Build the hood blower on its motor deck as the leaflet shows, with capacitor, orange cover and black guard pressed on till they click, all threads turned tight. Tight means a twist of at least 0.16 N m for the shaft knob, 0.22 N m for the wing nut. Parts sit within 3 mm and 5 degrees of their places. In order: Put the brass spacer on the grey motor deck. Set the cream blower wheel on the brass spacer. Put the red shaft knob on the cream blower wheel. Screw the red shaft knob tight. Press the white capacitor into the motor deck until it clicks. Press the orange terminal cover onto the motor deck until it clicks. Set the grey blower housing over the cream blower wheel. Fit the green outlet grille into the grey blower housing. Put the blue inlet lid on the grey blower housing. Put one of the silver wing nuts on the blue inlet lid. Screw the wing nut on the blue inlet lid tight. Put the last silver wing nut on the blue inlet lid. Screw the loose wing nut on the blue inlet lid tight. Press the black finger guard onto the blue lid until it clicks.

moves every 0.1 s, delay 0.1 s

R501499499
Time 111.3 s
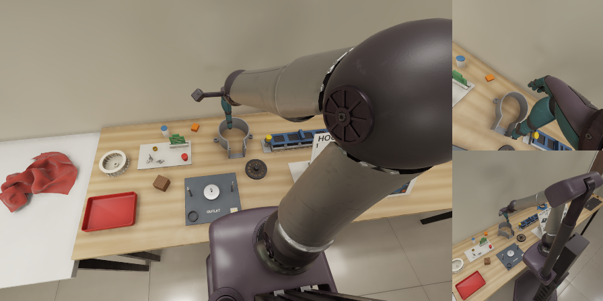C559 R504633369500600500488500599096t515488623i521606624m504606625r487607622l472604602e534527277

hold
Ri501500500r500489501l500498501
Ri502500500m501500500r500458494l502476507
Ri502500500m502500500r502437467l506446496
Rm502500500r503450448l507440468
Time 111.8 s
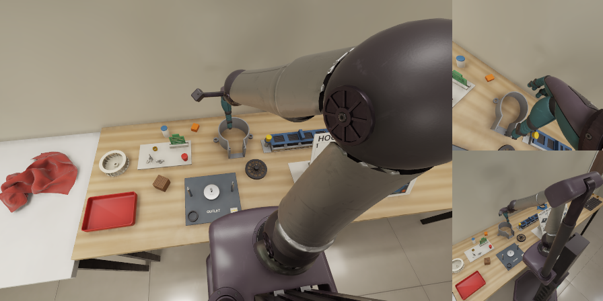C559 R504633369500600500488500599096t515488623i523605624m505606625r487576620l473588608e534527276

Rl505462455
Rl501489465
Rl500500486
Rr500501495l500501494
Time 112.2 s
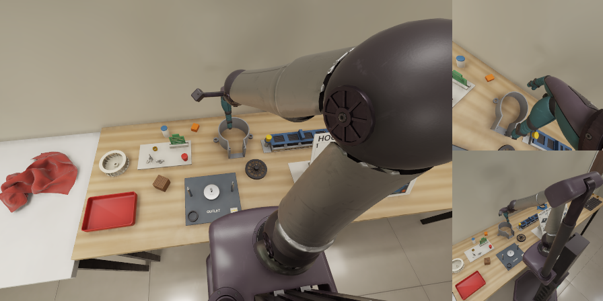C559 R504633369500600500488500599096t515488623i523606624m506606625r490539571l478538564e534527276

B498502500
B492508500
B484517500
B476526500
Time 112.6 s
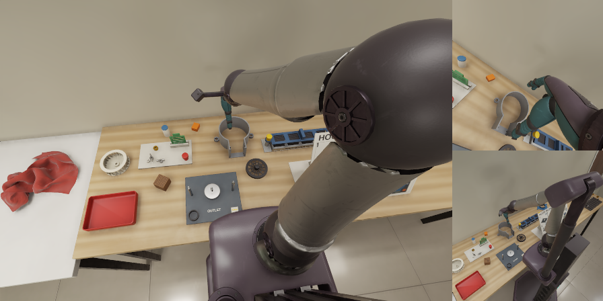C559 R503633369500600499488500599096t515488623i523606624m506606625r490540566l478539560e534527276

B469534500
B463540500
B458544500
B455548500
